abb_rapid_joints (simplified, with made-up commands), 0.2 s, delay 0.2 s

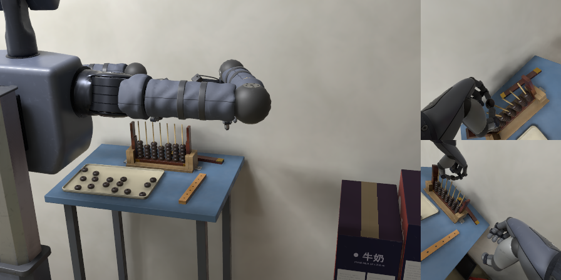R joints 72 84 -75 112 -101 52 -167, 499 -380 1078, 0 0 -100, 95 30 0, 33, tips 15 23 124, 21 71 126, 4 71 125, -12 72 122, -27 74 109. L joints 76 2 -85 77 41 -78 72, 593 -106 1024, 0 0 -100, -99 11 0, 9, tips 17 -30 106, 18 -64 108, 6 -44 64, -10 -42 57, -21 -42 52. Torso joints 797. Camera -1049 -842 1707, 87 29 -39, 31 -95 -2
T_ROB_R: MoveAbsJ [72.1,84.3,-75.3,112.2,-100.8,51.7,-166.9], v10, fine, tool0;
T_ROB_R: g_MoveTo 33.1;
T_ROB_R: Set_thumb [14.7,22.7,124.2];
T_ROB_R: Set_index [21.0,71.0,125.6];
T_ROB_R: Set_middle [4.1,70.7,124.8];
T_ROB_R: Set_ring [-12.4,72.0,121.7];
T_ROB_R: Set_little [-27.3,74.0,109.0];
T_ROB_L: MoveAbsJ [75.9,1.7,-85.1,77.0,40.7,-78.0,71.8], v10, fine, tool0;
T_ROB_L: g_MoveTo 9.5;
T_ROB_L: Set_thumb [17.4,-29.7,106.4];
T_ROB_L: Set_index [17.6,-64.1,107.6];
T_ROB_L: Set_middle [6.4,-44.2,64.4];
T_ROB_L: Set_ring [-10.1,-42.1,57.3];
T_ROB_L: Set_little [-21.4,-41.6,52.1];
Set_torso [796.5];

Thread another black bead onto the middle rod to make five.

T_ROB_R: MoveAbsJ [72.1,84.3,-75.3,112.2,-100.8,51.6,-166.8], v10, fine, tool0;
T_ROB_R: g_MoveTo 33.3;
T_ROB_R: Set_thumb [14.6,22.4,124.2];
T_ROB_R: Set_index [21.0,71.2,125.6];
T_ROB_R: Set_middle [4.1,70.9,124.9];
T_ROB_R: Set_ring [-12.4,72.0,121.8];
T_ROB_R: Set_little [-27.2,73.9,109.0];
T_ROB_L: MoveAbsJ [73.7,1.5,-86.7,75.6,38.8,-75.5,72.6], v60, fine, tool0;
T_ROB_L: g_MoveTo 8.2;
T_ROB_L: Set_middle [6.4,-44.1,64.5];
T_ROB_L: Set_ring [-10.5,-42.7,56.9];
T_ROB_L: Set_little [-21.0,-41.6,52.3];
